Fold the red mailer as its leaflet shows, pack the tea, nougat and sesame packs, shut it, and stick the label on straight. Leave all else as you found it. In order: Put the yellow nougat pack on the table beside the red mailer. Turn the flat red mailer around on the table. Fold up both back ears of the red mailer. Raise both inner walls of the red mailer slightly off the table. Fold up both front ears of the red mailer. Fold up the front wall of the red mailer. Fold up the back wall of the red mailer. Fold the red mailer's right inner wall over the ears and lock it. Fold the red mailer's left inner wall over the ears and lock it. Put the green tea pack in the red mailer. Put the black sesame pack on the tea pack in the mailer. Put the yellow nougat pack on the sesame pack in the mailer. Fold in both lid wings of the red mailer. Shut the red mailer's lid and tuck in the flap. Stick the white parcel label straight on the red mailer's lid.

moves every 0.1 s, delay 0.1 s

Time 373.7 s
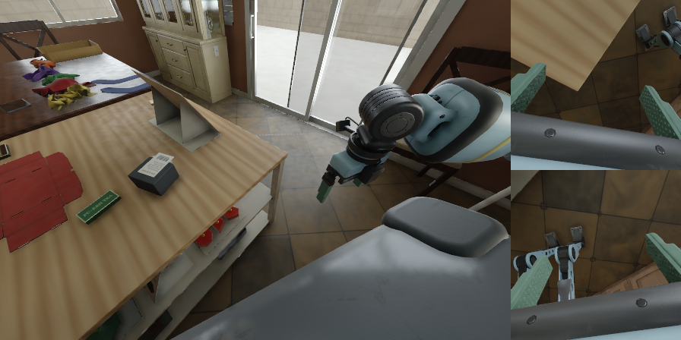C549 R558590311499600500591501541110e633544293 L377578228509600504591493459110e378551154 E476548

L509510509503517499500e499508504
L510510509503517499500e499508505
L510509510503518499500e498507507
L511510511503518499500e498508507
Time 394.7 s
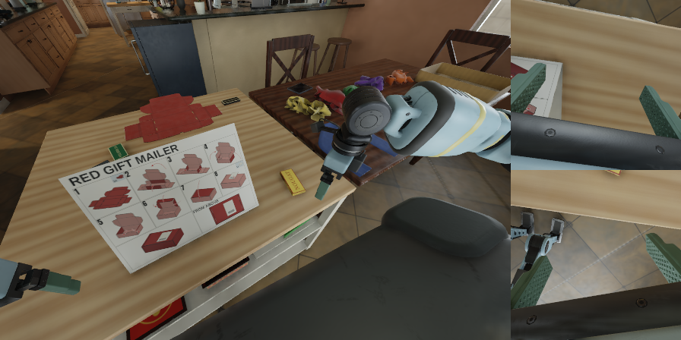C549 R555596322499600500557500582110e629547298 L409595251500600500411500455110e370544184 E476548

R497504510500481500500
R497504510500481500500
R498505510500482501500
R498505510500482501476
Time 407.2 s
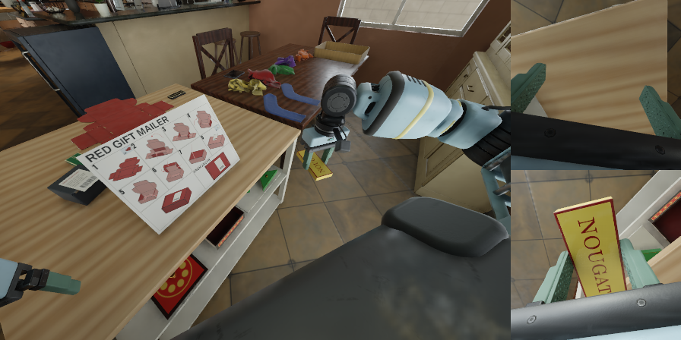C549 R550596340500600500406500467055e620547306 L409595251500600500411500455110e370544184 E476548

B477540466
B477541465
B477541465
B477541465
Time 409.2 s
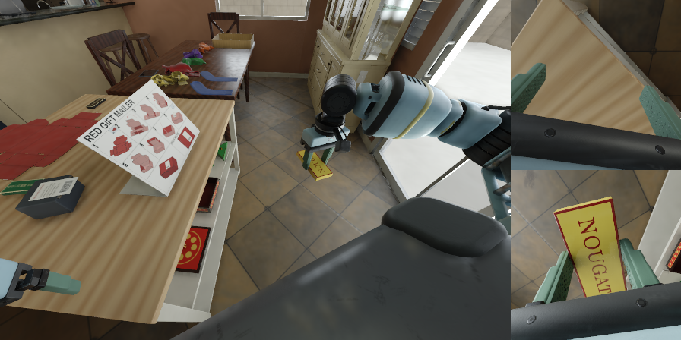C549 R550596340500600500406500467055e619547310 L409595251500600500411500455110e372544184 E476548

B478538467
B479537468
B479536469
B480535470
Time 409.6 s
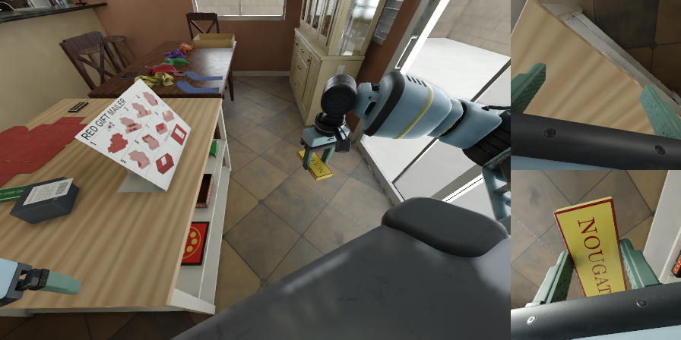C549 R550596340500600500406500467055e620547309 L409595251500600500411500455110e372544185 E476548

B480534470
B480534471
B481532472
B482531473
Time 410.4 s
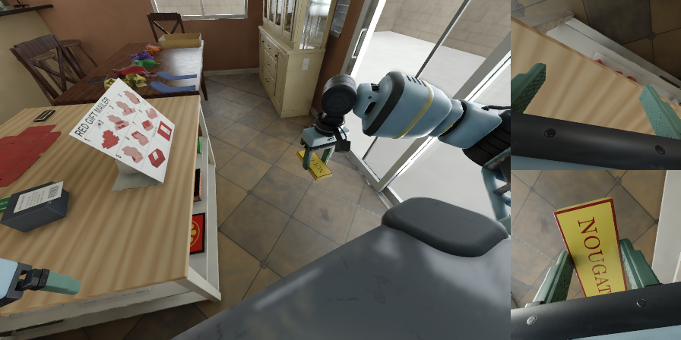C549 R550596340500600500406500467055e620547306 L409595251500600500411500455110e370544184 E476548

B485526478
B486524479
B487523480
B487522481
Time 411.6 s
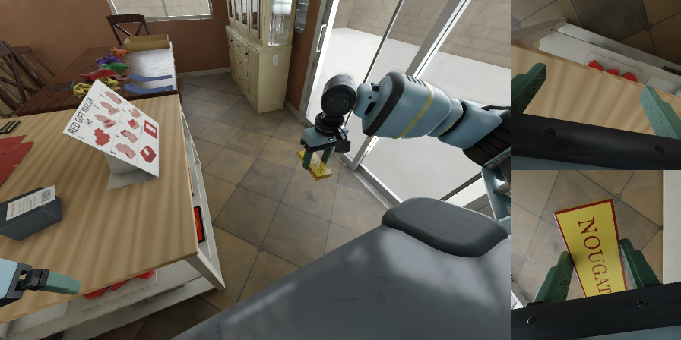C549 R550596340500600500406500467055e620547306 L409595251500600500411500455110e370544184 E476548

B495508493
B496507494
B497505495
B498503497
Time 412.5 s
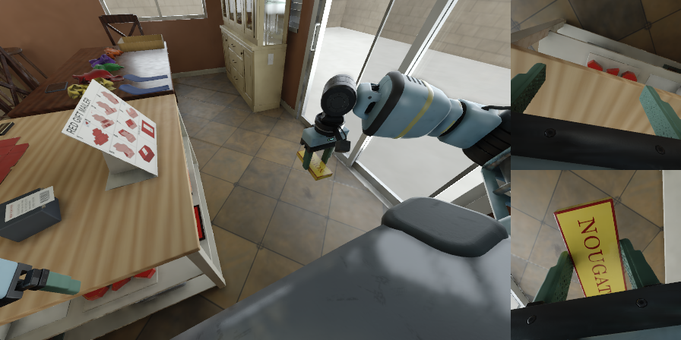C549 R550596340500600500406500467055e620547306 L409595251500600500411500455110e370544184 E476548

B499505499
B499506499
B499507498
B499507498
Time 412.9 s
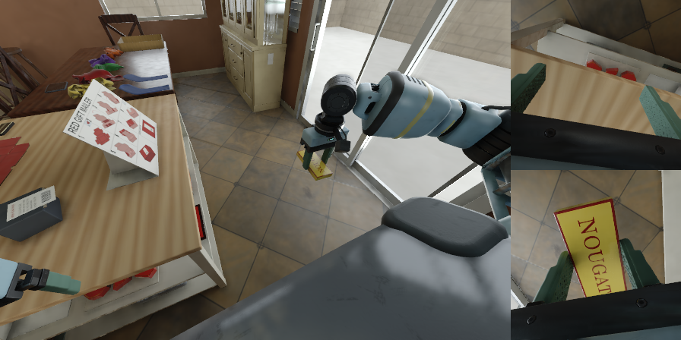C549 R550596340500600500406500467055e619547306 L409595251500600500411500455110e370544184 E476548

B499508498
B498510498
B498511498
B498512497
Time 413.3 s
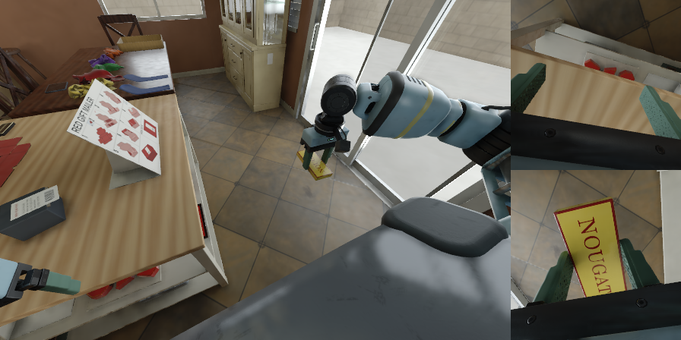C549 R550596340500600500406500467055e619547306 L409595251500600500411500455110e369544184 E476548

B498513497
B498514497
B498514497
B498516496
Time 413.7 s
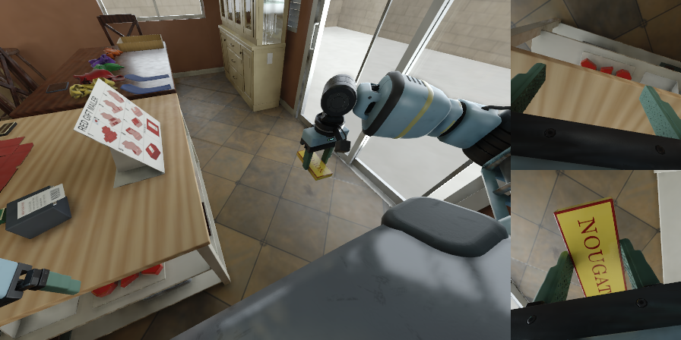C549 R550596340500600500406500467055e620547306 L409595251500600500411500455110e370544184 E476548

B498517496
B498518496
B497519496
B497520495
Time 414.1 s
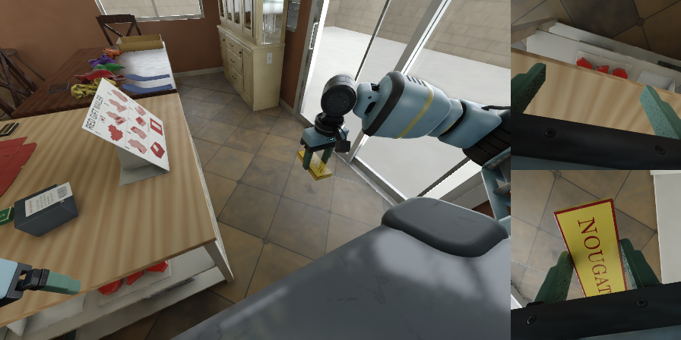C549 R550596340500600500406500467055e620547306 L409595251500600500411500455110e370544184 E476548

B497521495
B497521495
B497522495
B496524495
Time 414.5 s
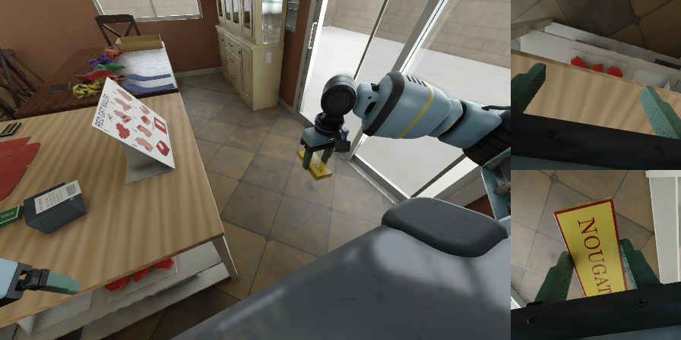C549 R550596340500600500406500467055e619547305 L409595251500600500411500455110e369544184 E476548

B496525494
B496525494
B497526494
B497527494
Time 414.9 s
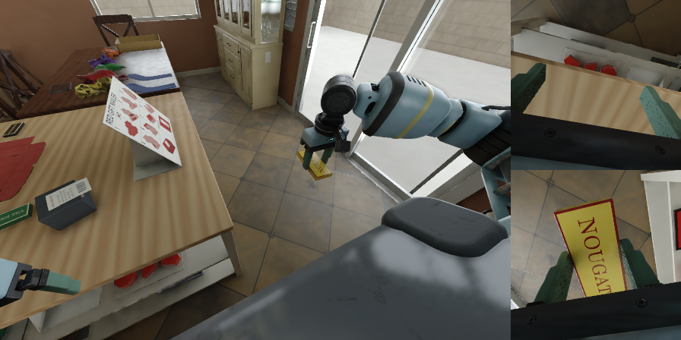C549 R550596340500600500406500467055e620547306 L409595251500600500411500455110e370544184 E476548

B496528494
B495529494
B496529493
B496530493
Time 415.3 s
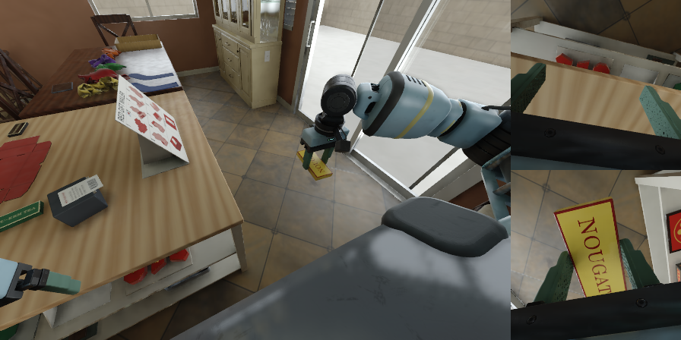C549 R550596340500600500406500467055e620547306 L409595251500600500411500455110e370544184 E476548

B496531493
B495532493
B495533492
B495533492
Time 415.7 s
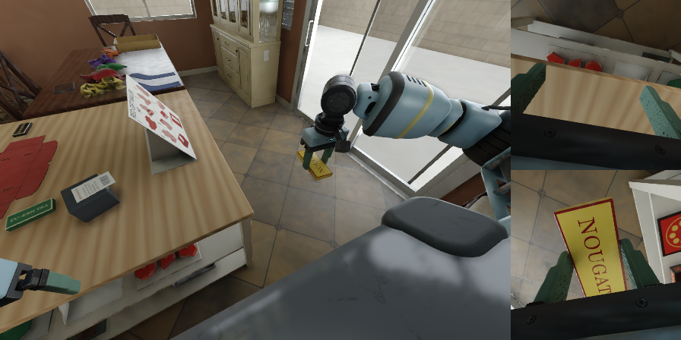C549 R550596340500600500406500467055e618547305 L409595251500600500411500455110e369544184 E476548

B496533492
B496534492
B495535492
B495536492
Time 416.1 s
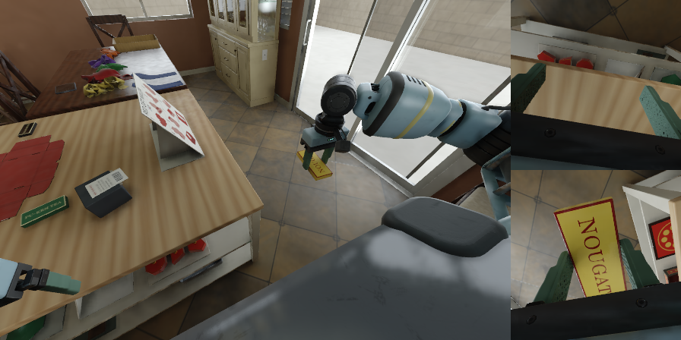C549 R550596340500600500406500467055e618547305 L409595251500600500411500455110e368544183 E476548

B495537492
B495537492
B494537492
B494537491
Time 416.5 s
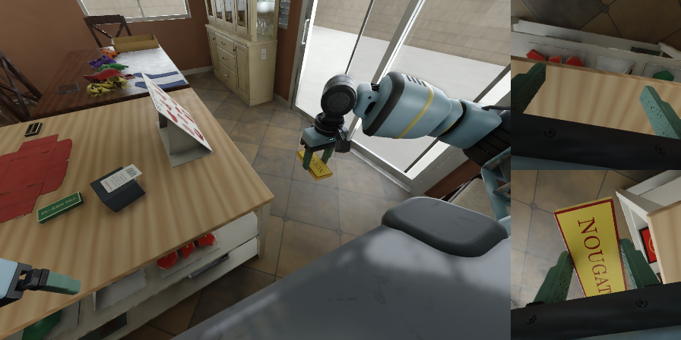C549 R550596340500600500406500467055e618547305 L409595251500600500411500455110e369544184 E476548

B495538491
B495538491
B495539491
B494540491
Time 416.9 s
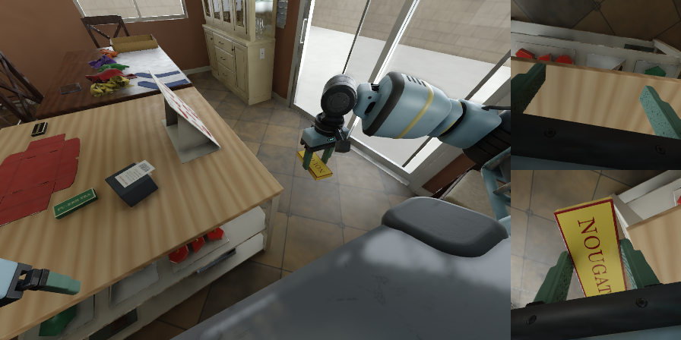C549 R550596340500600500406500467055e618547305 L409595251500600500411500455110e368544184 E476548

B494540491
B494540491
B495540491
B495540491
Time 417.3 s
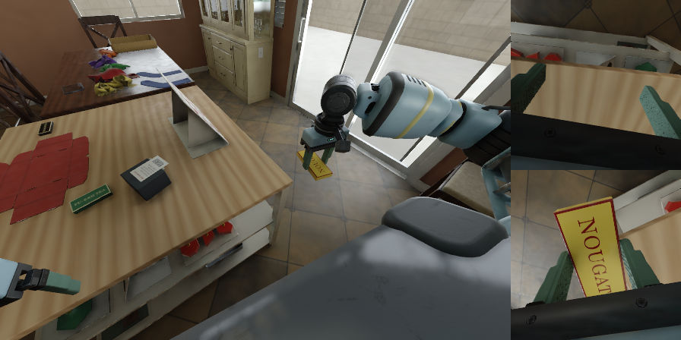C549 R550596340500600500406500467055e618547305 L409595251500600500411500455110e368544184 E476548

B494541491
B494541491
B494541490
B494542490
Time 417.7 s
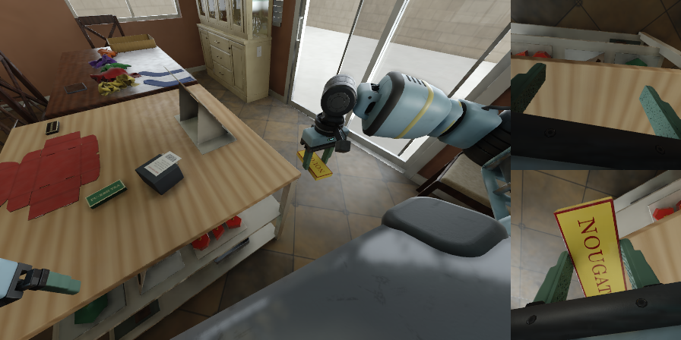C549 R550596340500600500406500467055e620547306 L409595251500600500411500455110e370544184 E476548

B494541491
B495542491
B495542490
B494542490
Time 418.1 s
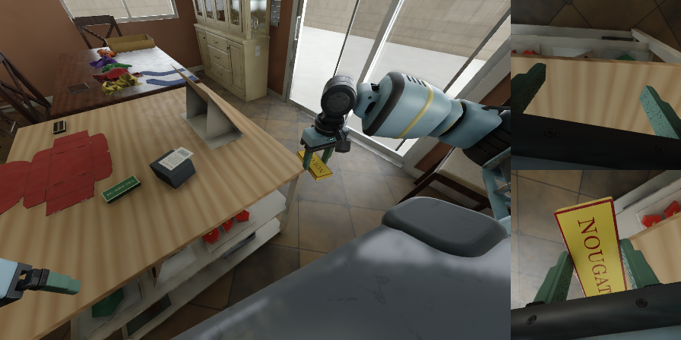C549 R550596340500600500406500467055e620547306 L409595251500600500411500455110e370544184 E476548

B494542490
B494542491
B494542491
B494541491
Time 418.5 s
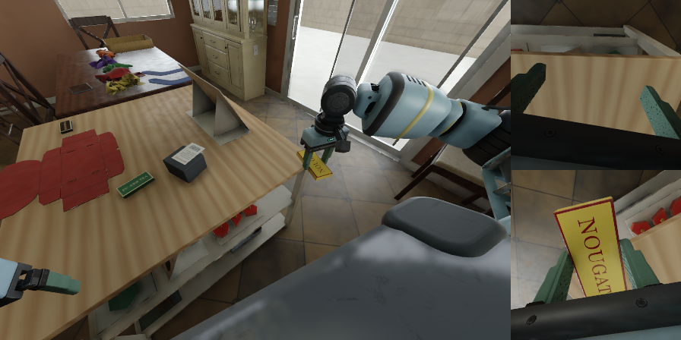C549 R550596340500600500406500467055e619547306 L409595251500600500411500455110e370544184 E476548

B494541490
B494541490
B494542490
B495541491
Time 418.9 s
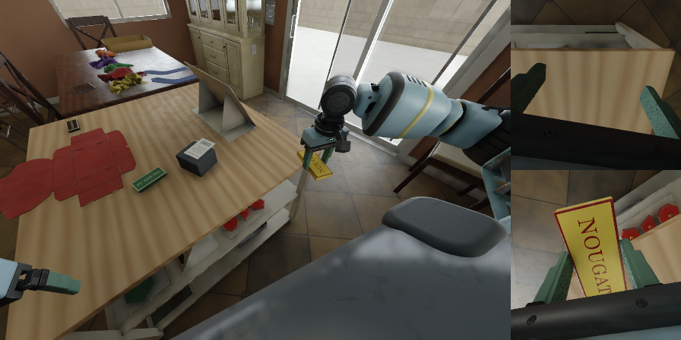C549 R550596340500600500406500467055e618547305 L409595251500600500411500455110e368544184 E476548

B495541491
B494541491
B494541491
B494540491
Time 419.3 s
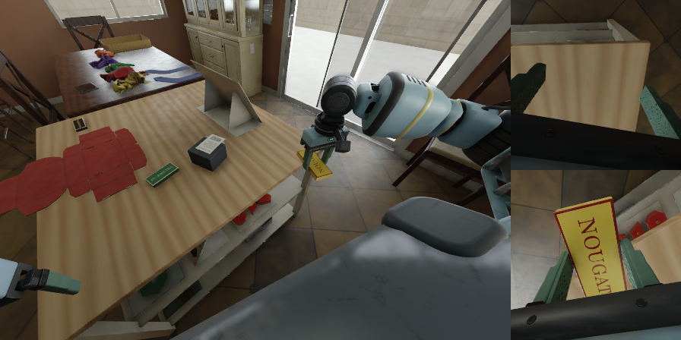C549 R550596340500600500406500467055e618547305 L409595251500600500411500455110e368544183 E476548

B495539491
B495539491
B495539491
B494539491
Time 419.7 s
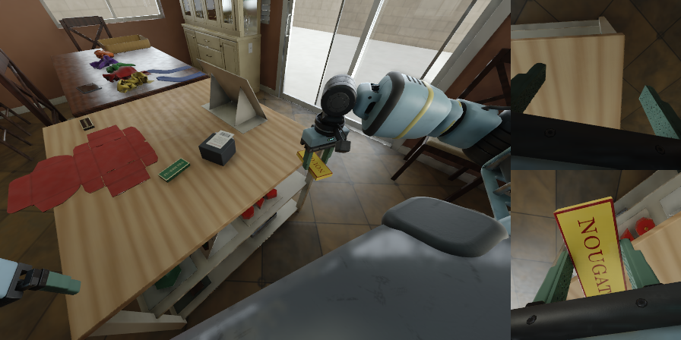C549 R550596340500600500406500467055e618547305 L409595251500600500411500455110e368544184 E476548

B494539491
B495537491
B495537491
B495537492
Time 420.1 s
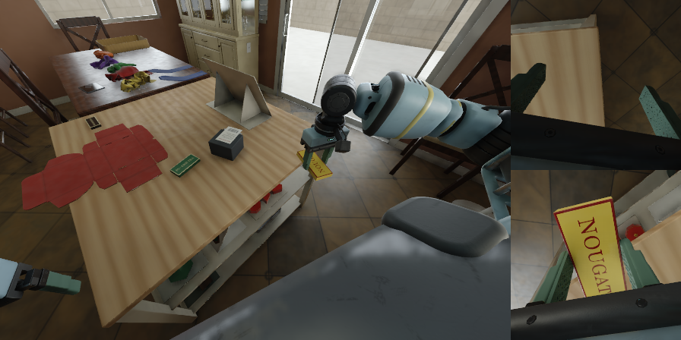C549 R550596340500600500406500467055e620547307 L409595251500600500411500455110e370544185 E476548

B495536492
B495535492
B495535492
B495534492
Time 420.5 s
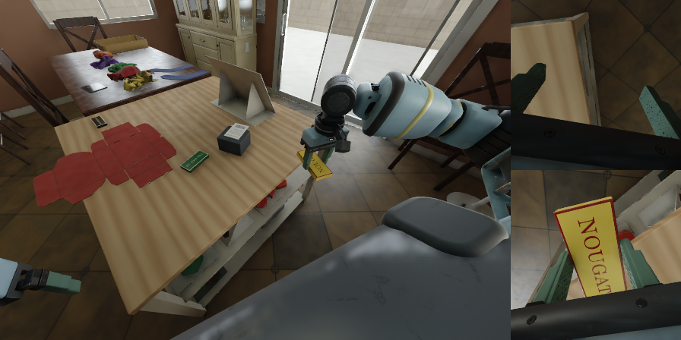C549 R550596340500600500406500467055e618547305 L409595251500600500411500455110e368544184 E476548

B495534492
B495533492
B496532493
B496532493
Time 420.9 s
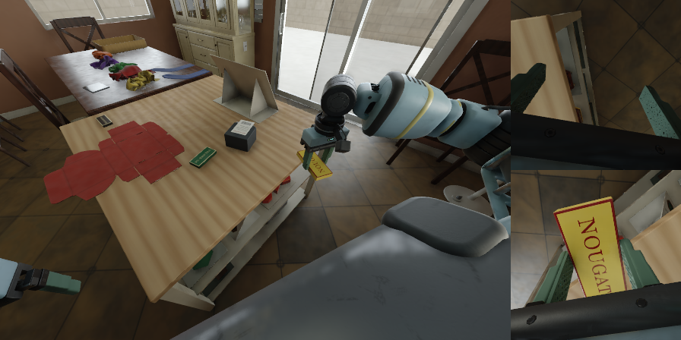C549 R550596340500600500406500467055e619547305 L409595251500600500411500455110e369544184 E476548

B496531493
B496531493
B496530493
B495529493
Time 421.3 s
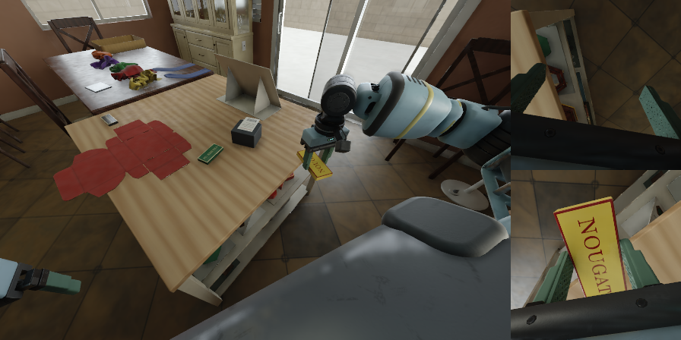C549 R550596340500600500406500467055e620547306 L409595251500600500411500455110e370544184 E476548

B496528494
B496527494
B496526494
B496525494
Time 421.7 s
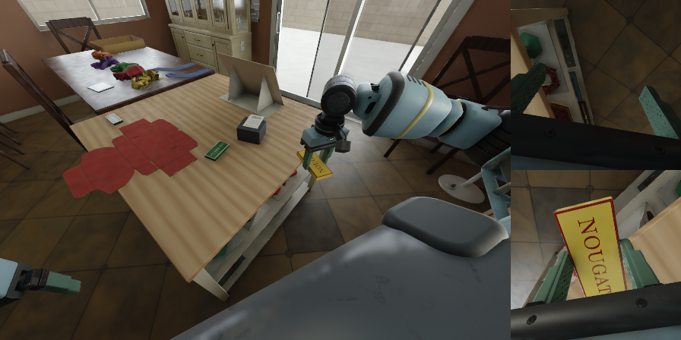C549 R550596340500600500406500467055e620547306 L409595251500600500411500455110e370544184 E476548

B497525494
B497524495
B497523495
B497522495
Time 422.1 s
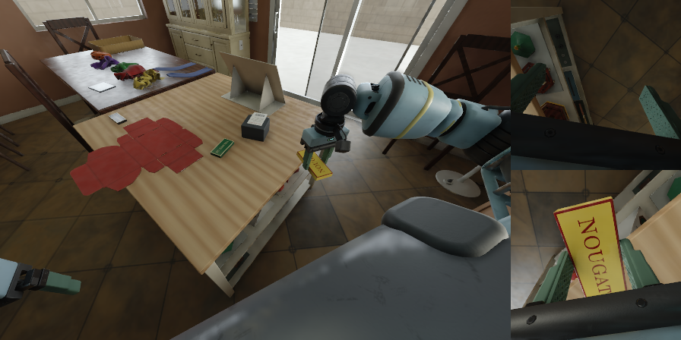C549 R550596340500600500406500467055e620547306 L409595251500600500411500455110e370544184 E476548

B497521495
B497520495
B497519496
B497518496
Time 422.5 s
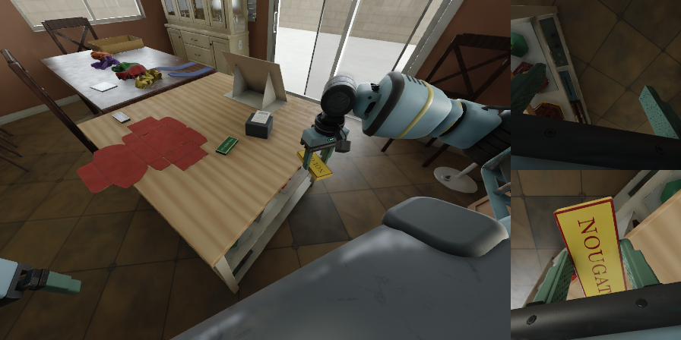C549 R550596340500600500406500467055e620547306 L409595251500600500411500455110e370544184 E476548

B497517496
B498516496
B498515497
B498514497
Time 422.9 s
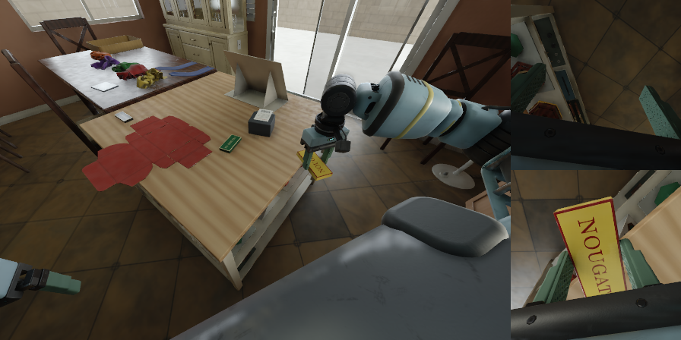C549 R550596340500600500406500467055e620547306 L409595251500600500411500455110e370544184 E476548

B498513497
B498512497
B498511497
B499510498
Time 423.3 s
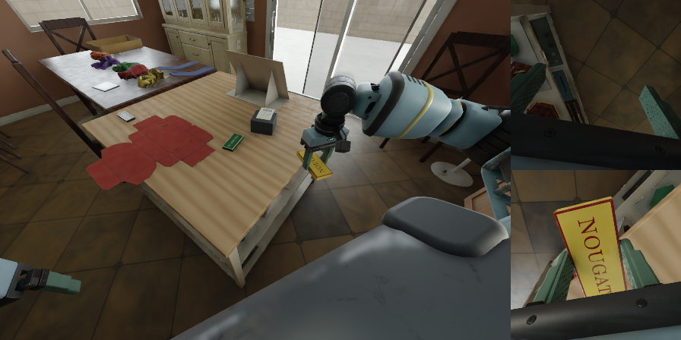C549 R550596340500600500406500467055e620547306 L409595251500600500411500455110e370544184 E476548

B499509498
B499508498
B499506498
B499505499
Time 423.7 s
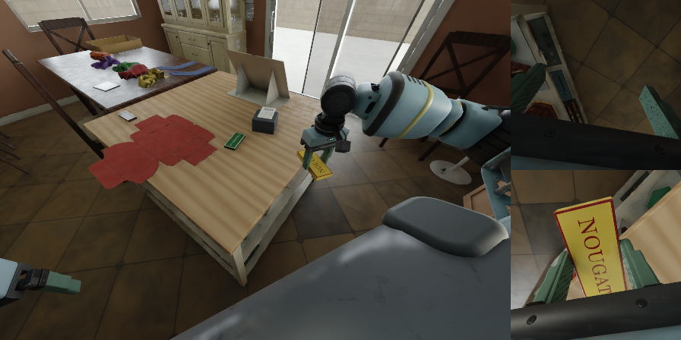C549 R550596340500600500406500467055e620547306 L409595251500600500411500455110e370544184 E476548

B499504499
B500504499
hold
B500501500
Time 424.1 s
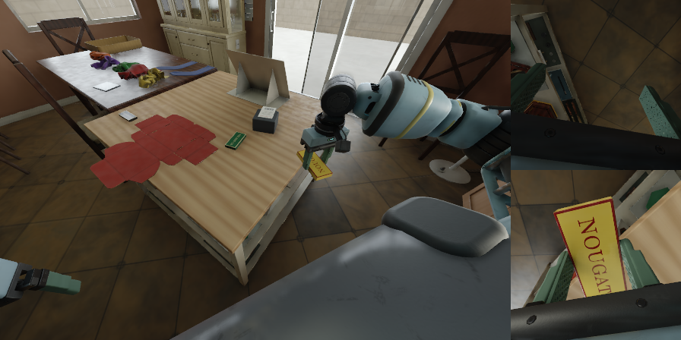C549 R550596340500600500406500467055e620547306 L409595251500600500411500455110e370544184 E476548

hold
B500502499
B501504498
B502505496
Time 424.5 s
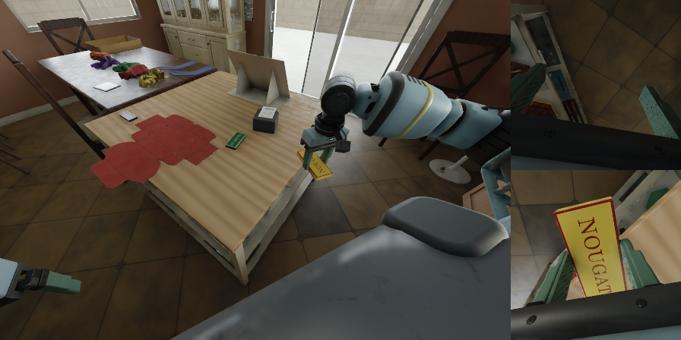C549 R550596340500600500406500467055e619547306 L409595251500600500411500455110e369544184 E476548

B503507495
B504508494
B505510493
B505512492
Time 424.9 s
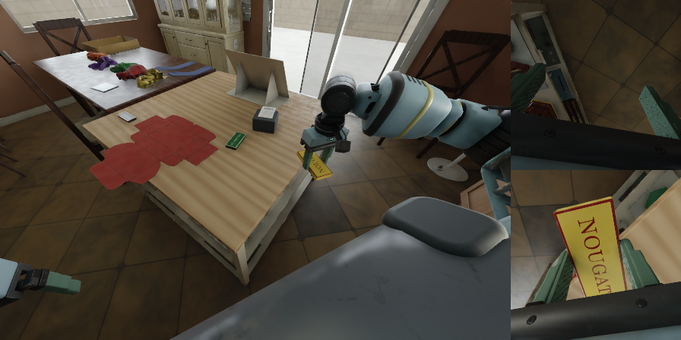C549 R550596340500600500406500467055e619547306 L409595251500600500411500455110e369544185 E476548

B505514491
B506515490
B507516488
B508517487
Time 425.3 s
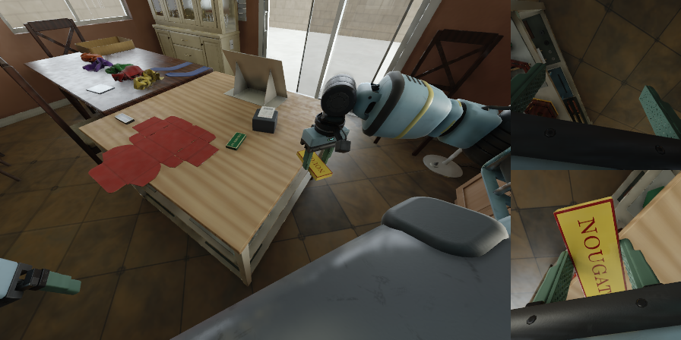C549 R550596340500600500406500467055e620547306 L409595251500600500411500455110e370544184 E476548

B509519486
B509521485
B510523484
B511524483
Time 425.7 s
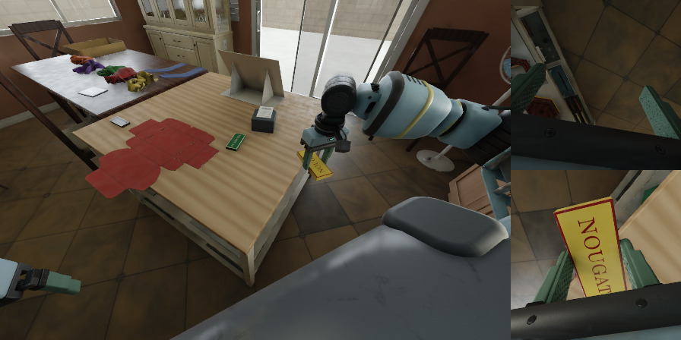C549 R550596340500600500406500467055e619547306 L409595251500600500411500455110e368544185 E476548

B511525483
B512526481
B512528480
B513529480
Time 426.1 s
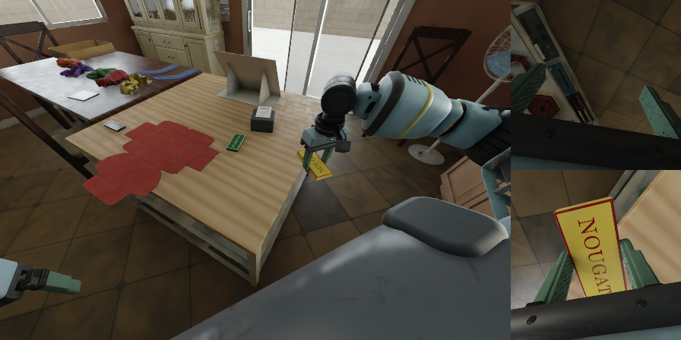C549 R550596340500600500406500467055e619547305 L409595251500600500411500455110e368544185 E476548

B513530479
B514531478
B515532476
B515533476
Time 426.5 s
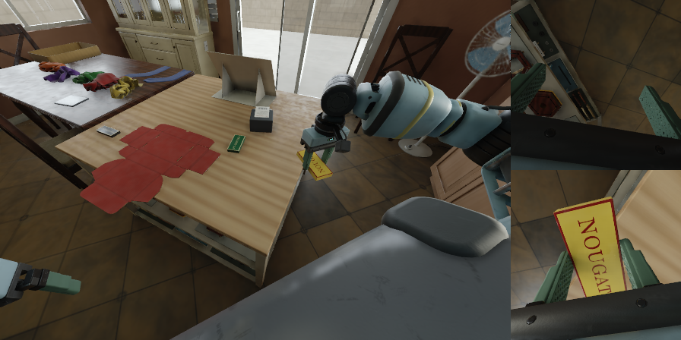C549 R550596340500600500406500467055e619547305 L409595251500600500411500455110e368544186 E476548

B515534476
B516535476
B516536474
B517537473
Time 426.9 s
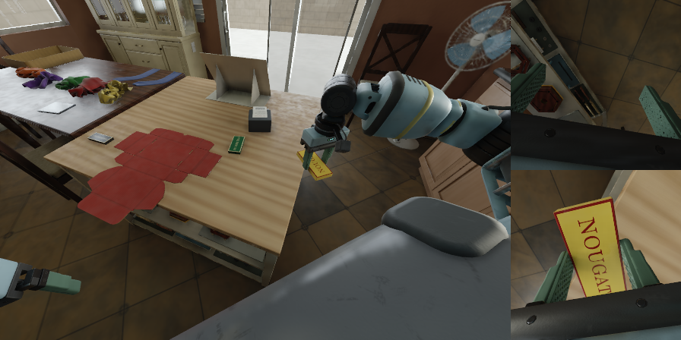C549 R550596340500600500406500467055e618547305 L409595251500600500411500455110e368544186 E476548

B517537473
B517538473
B517539473
B518539473
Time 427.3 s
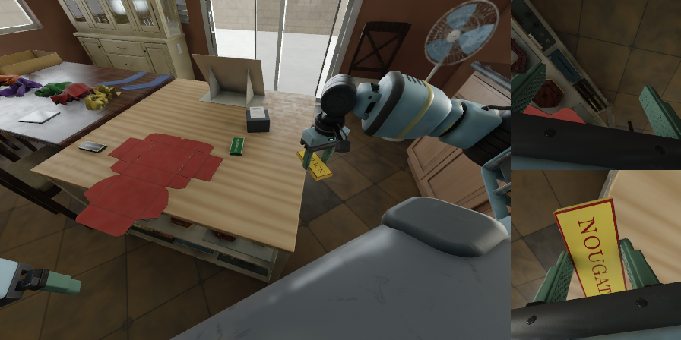C549 R550596340500600500406500467055e620547306 L409595251500600500411500455110e370544184 E476548

B518539472
B518539471
B518540471
B518540471
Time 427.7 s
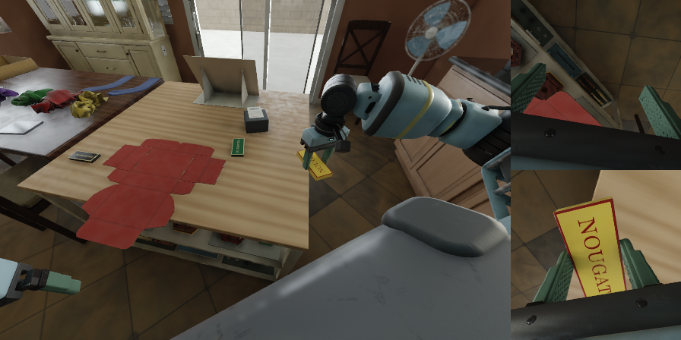C549 R550596340500600500406500467055e618547305 L409595251500600500411500455110e367544186 E476548

B519541471
B519540472
B519541471
B518541471
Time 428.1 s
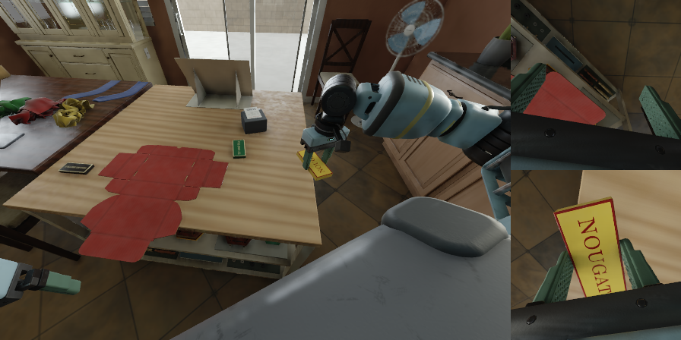C549 R550596340500600500406500467055e620547306 L409595251500600500411500455110e370544184 E476548

B518540471
B518540472
B518540472
B518540471
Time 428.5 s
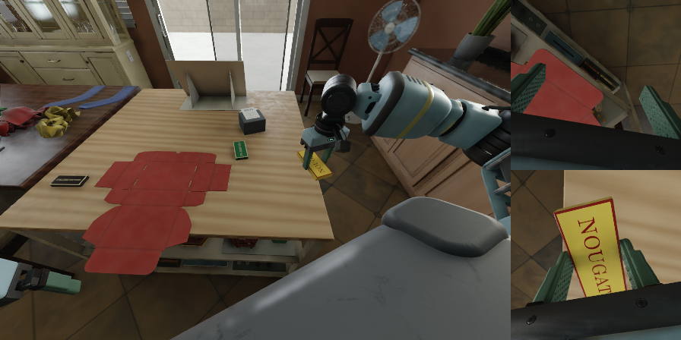C549 R550596340500600500406500467055e618547305 L409595251500600500411500455110e367544186 E476548

B518539471
B518539472
B518538473
B517538473
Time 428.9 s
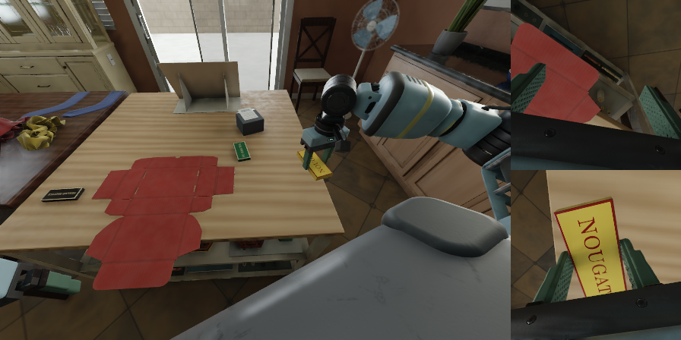C549 R550596340500600500406500467055e618547305 L409595251500600500411500455110e368544186 E476548

B517537473
B517537474
B516536475
B515535475
